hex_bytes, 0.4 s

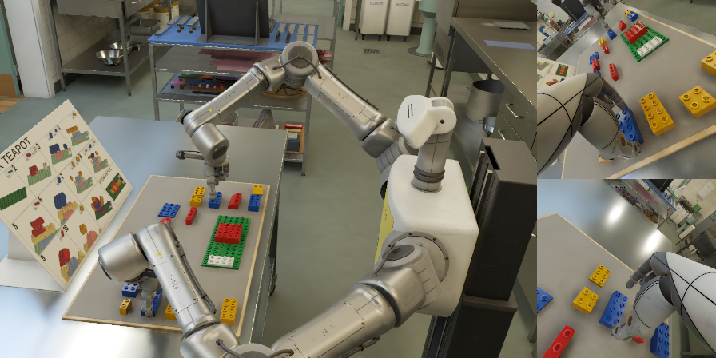R -136 796 1314, 1 100 0, 8 0 100, 45, tips 12 9 134, 16 92 136, 7 47 80, -11 43 72. L -229 824 866, 0 100 0, -7 0 -100, 37, tips 13 -14 134, 17 -87 135, 7 -47 75, -11 -44 67. Base. Camera 1702, 2 50 87, 100 -3 0

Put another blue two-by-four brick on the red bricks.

7F87FC7FD8008008009208008008008008008008008008008008008008FB62162E7F980840CC877F58AB83B7E675A83C8008007CF8007F37DD800800800
